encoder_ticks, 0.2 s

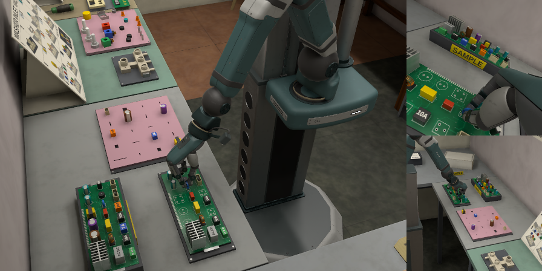R joints 74 21 129 -6 25, 224 -460 39, 26 4 -97, -6 -100 -6, 0, tips 15 38 124, 16 53 126, 6 44 64. Torso joints 541. Base. Camera 975 -664 909, -70 24 -67, 32 95 0
2886,2284,3510,1984,2336,0,15,38,124,16,53,126,6,44,64,541,0,0,2048

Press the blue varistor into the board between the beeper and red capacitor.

2885,2291,3511,1976,2336,0,16,49,120,18,41,122,6,44,63,541,0,0,2048
